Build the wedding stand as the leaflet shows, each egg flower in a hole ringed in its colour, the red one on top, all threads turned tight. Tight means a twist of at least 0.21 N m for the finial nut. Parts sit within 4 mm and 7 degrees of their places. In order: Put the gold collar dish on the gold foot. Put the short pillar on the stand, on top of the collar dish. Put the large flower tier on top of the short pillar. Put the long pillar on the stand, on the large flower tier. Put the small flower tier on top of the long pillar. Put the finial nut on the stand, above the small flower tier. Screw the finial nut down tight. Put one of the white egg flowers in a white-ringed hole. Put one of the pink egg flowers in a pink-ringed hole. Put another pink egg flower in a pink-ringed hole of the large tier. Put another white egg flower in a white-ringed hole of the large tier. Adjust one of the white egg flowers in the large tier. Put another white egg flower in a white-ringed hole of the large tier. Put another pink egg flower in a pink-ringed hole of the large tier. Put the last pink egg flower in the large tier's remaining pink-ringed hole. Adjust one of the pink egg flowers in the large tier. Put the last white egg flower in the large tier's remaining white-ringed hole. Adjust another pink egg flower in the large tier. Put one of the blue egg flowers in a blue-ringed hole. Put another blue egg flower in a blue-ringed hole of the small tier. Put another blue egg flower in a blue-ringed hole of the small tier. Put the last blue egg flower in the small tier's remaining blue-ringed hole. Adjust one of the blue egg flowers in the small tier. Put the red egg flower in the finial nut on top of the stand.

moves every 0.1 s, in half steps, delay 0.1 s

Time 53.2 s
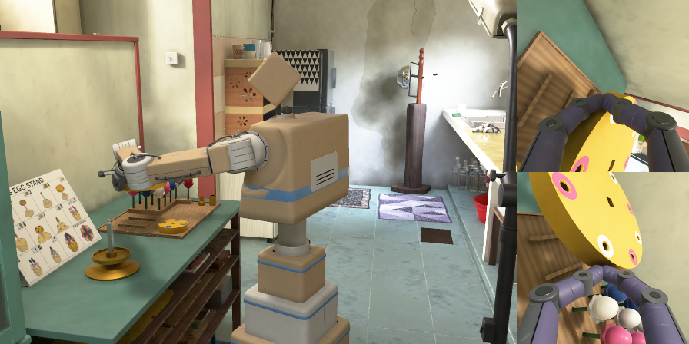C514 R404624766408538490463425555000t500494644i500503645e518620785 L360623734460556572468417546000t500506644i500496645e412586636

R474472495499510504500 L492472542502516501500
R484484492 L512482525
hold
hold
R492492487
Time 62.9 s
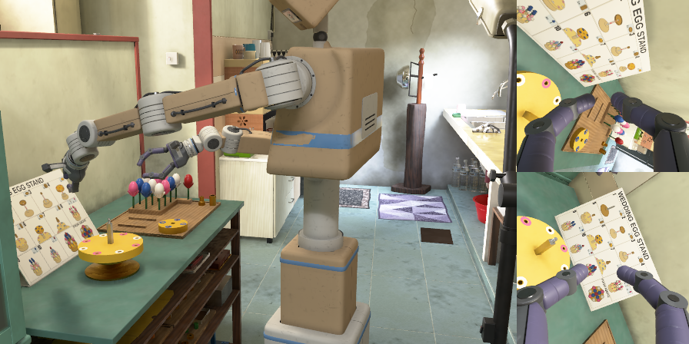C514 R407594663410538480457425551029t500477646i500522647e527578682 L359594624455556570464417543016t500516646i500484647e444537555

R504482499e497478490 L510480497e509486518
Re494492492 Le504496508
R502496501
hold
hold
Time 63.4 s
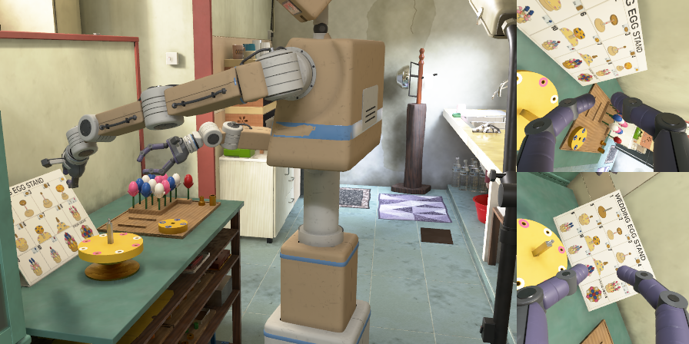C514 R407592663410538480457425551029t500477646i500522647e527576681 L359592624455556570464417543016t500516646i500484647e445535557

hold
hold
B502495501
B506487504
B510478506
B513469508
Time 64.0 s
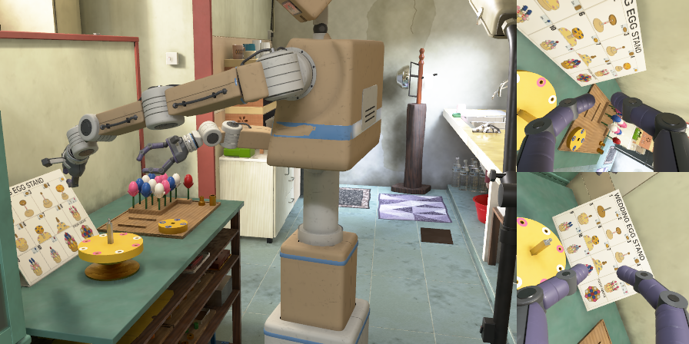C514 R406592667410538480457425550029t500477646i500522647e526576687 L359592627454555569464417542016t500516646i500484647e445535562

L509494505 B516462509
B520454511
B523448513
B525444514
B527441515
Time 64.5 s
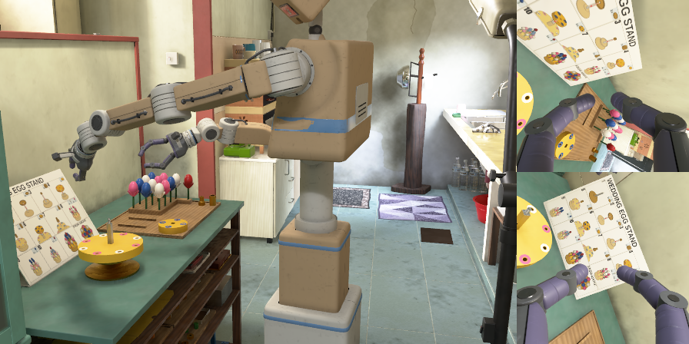C514 R402592689411538475455425549029t500477646i500522647e521576714 L357592647451556567462417541016t500516646i500484647e446535586

B527439515
B528437516
B528437516
R504496501 B528438515
B526442514
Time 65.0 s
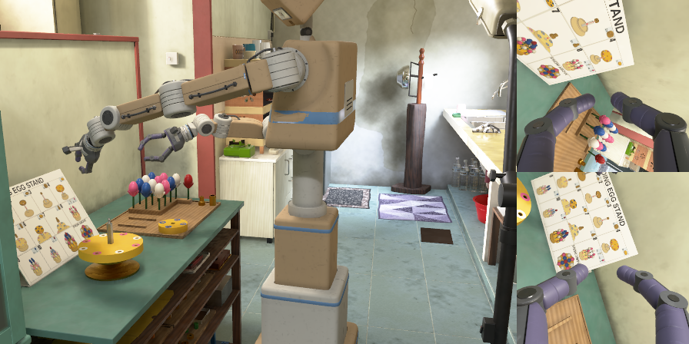C514 R396592718412538470452425546029t500477646i500522647e513576748 L353592673447556564460417539016t500516646i500484647e445535616

B524445514
B521453512
L511494491500500500500 B519457511
Le501500504 B516464509
B512473507
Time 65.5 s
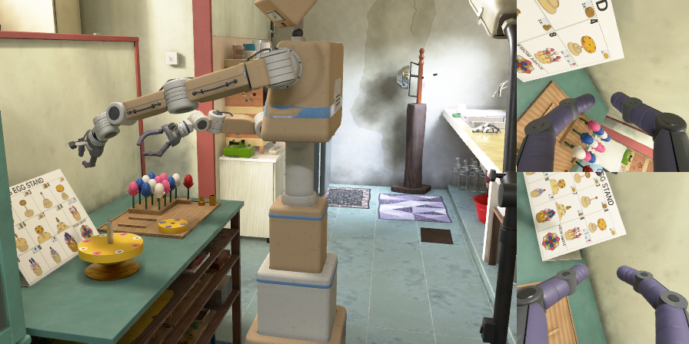C514 R390592739414538466450425544029t500477646i500522647e506576775 L349592693445556561458417537016t500516646i500484647e444535639

B508482504
B504490502
hold
hold
hold
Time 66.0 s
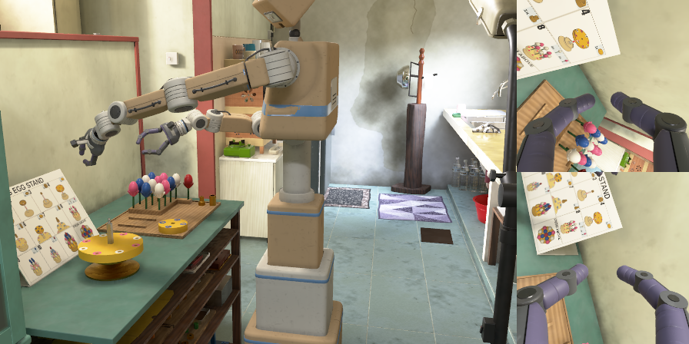C514 R389592742414538466449425543029t500477646i500522647e504576780 L348592696444556561457417537016t500516646i500484647e443535643

L511494499
hold
hold
hold
hold
R505498498502498501500
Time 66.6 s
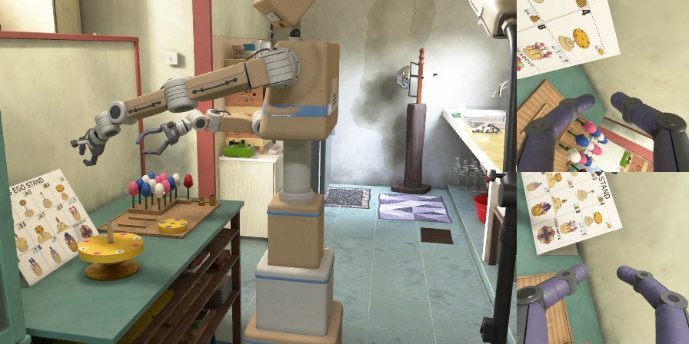C514 R389592742414538466449425543029t500477646i500522647e504576780 L348592696444556561457417537016t500516646i500484647e443535643

R507498492506494500500
R511502480515486501500e483486518
R520512473523476500500e478476535
R532530473535468497500e474470544
R546552484545462492500e474462552
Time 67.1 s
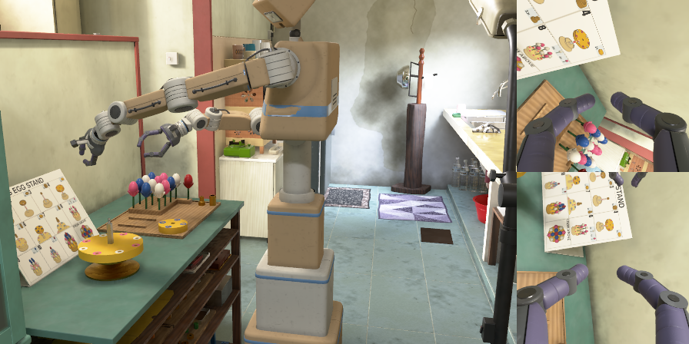C514 R392596736421545459444420520029t500477646i500522647e501572786 L348592696444556561457417537016t500516646i500484647e443535643

R561576508553460486500e473454561
R572596543558462479500e476446564
R582610587562464473500e477440566
R594612633564470467500e484438566
R600602671563478462500e491436564
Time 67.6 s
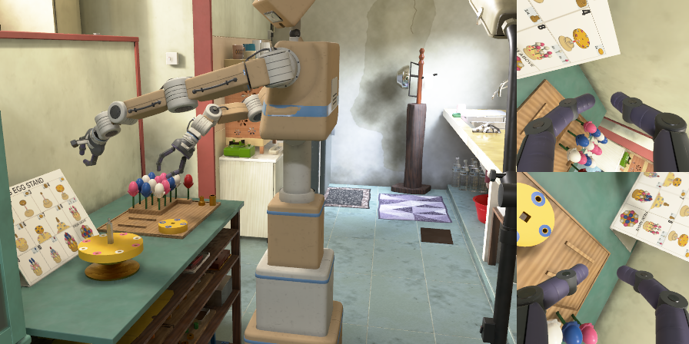C514 R413624753446579471433439458029t500477646i500523647e498559805 L348592696444556561457417537016t500516646i500484647e443535643

R607586695560486459500e495436558
R609564702556494460500e498442548
R605538688548498464500e505448542
R594518663540502469500e504460531
R576504625529504476500e502472520
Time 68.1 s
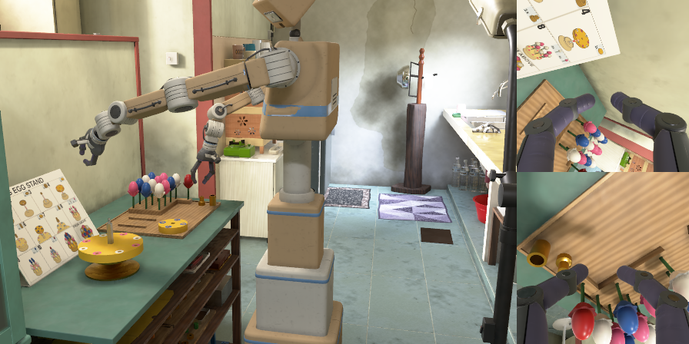C514 R441640805476596510424488436029t500477646i500523647e500545820 L348592696444556561457417537016t500516646i500484647e443535643

R553498581520504484500e497484508
R528496537511502491500e492494497
R508496509
R503496499
hold
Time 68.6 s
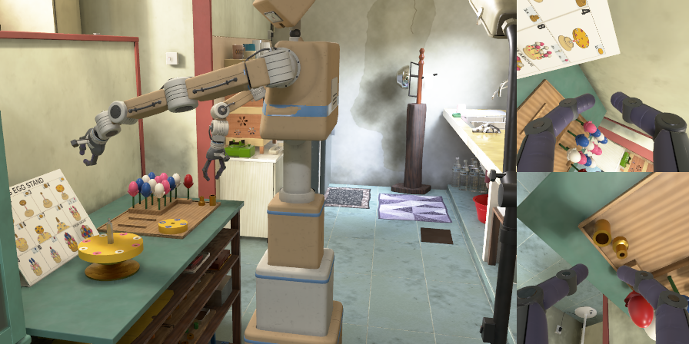C514 R448640817483597520423500437029t500477646i500523647e501542822 L348592696444556561457417537016t500516646i500484647e443535643

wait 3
R501498496
hold
hold
R503496497
hold
Rt500494500i500506500
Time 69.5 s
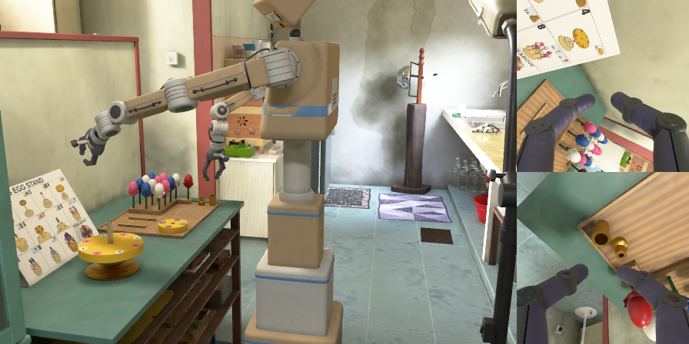C514 R448640816483597520423500437029t500477646i500523647e501542822 L348592696444556561457417537016t500516646i500484647e443535643

Rt500491500i500509500
hold
hold
hold
hold
R503500499
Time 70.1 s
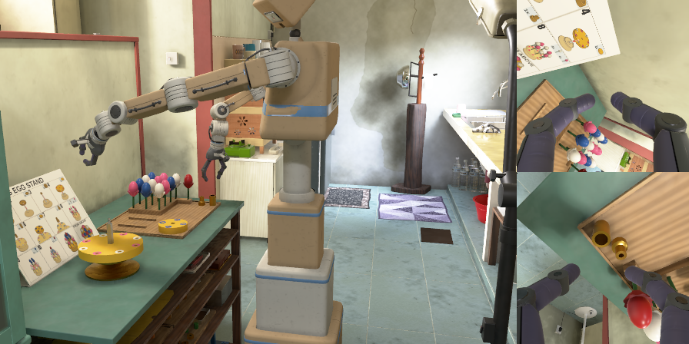C514 R448640816483597520423500437047t500468646i500531647e501542822 L348592696444556561457417537016t500516646i500484647e443535643

R502520501
R501544503500502500500
R501562504
R502572505500502500500
R503562503
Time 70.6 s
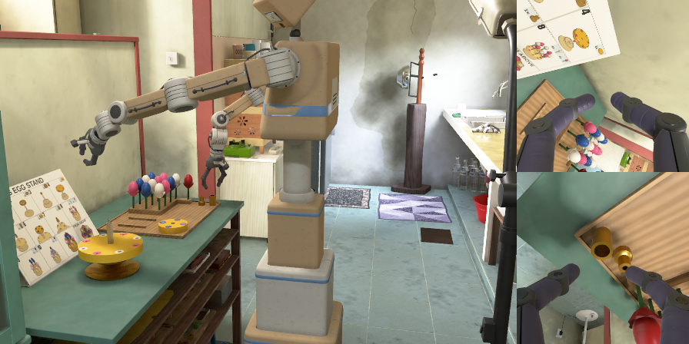C514 R447654817484597520422500438047t500468646i500531647e499550815 L348592696444556561457417537016t500516646i500484647e443535643

R503546499
R503534497
R503530499
R503516499
hold
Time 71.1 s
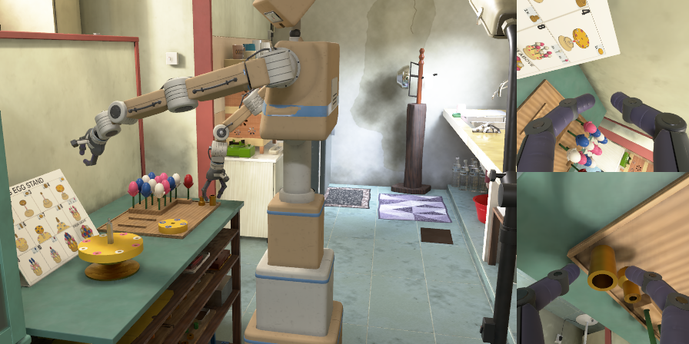C514 R447664818484597520422500438047t500468646i500531647e498556808 L348592696444556561457417537016t500516646i500484647e443535643

hold
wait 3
Rt500512500i500487499
hold
Rt500512500i500487500
Rt500503499i500495499
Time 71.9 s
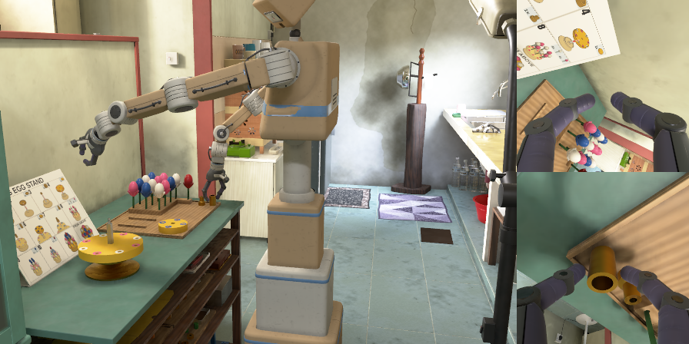C514 R447664818484597520422500438028t500478646i500522647e498557808 L348592696444556561457417537016t500516646i500484647e443535643

Rt500514494i500479491
Rt500526487i500463479
Rt500532483i500456472
Ri500458473
R503484497500498500500t500531484i500457473
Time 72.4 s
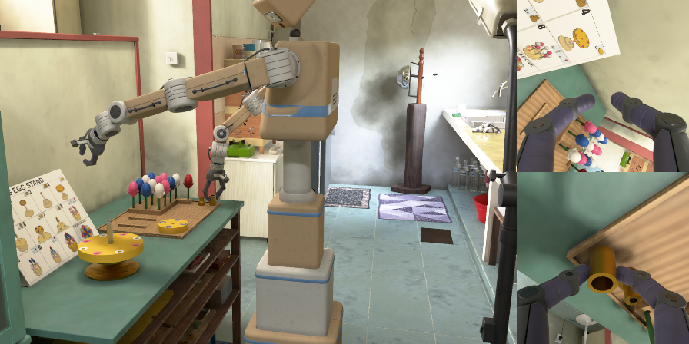C514 R447664818484597520422500438022t500480645i500519645e498557808 L348592696444556561457417537016t500516646i500484647e443535643

R505462498500496500500
R503436499500486500500i500456473
R501416498500472500500e507442553
R492404487500460500500
R481394470500452500500
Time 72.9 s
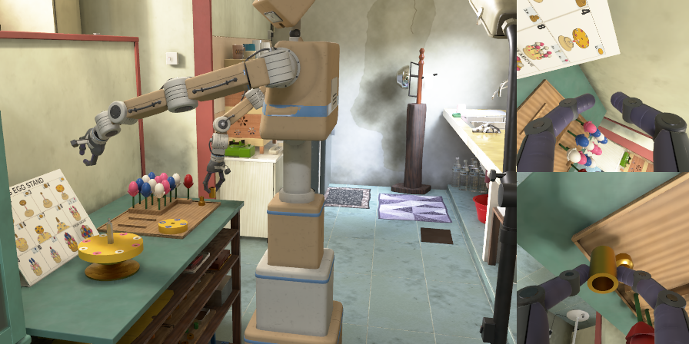C514 R447650817481597518432500427022t500480645i500519645e501545820 L348592696444556561457417537016t500516646i500484647e443535643

R469392456501448498500
R462396449501448498500
R462404449501452498500
R469418456499458497500
R476434466498468499500
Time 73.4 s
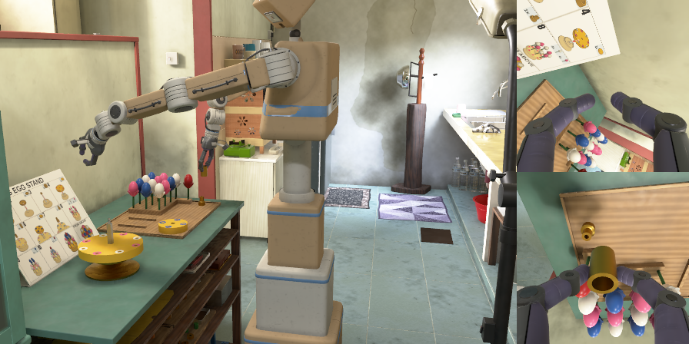C514 R438624805475597508472501404022t500480645i500519645e498530823 L348592696444556561457417537016t500516646i500484647e443535643

R484454478500478500500
R493474485500488500500
R499486491
R501494496500498500500
R503496499
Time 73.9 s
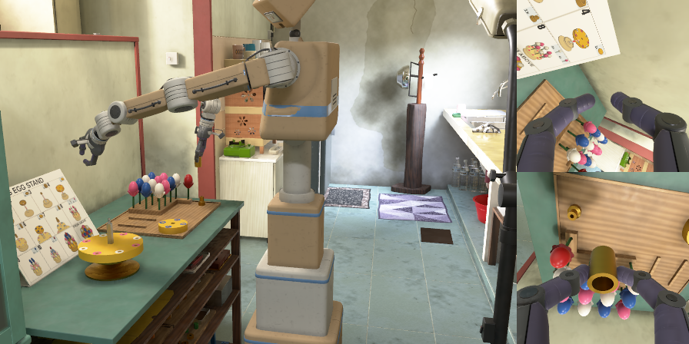C514 R434616801475597504486500401022t500480645i500519645e496527823 L348592696444556561457417537016t500516646i500484647e443535643

R503496499
B501502503
B503508511
B505517523
B507526536
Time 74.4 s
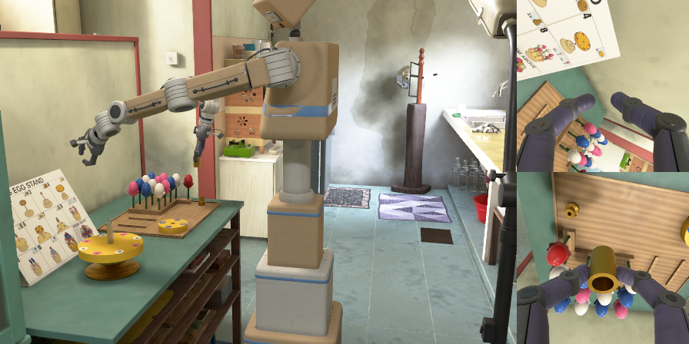C514 R431616797474597503488500401022t500480645i500519645e490527818 L347592691443556560457417536016t500516646i500484647e443535636

B509535547
B510542557
B511548564
B512553570
B513555574
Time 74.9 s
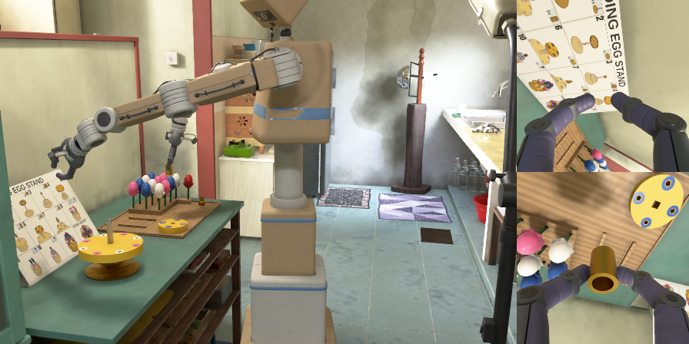C514 R404616752474597498509500400022t500480645i500519645e455527783 L344592631432556547450417526016t500516646i500484647e450535595

B513556576
B513557577
B513555574
B512550567
B511547562
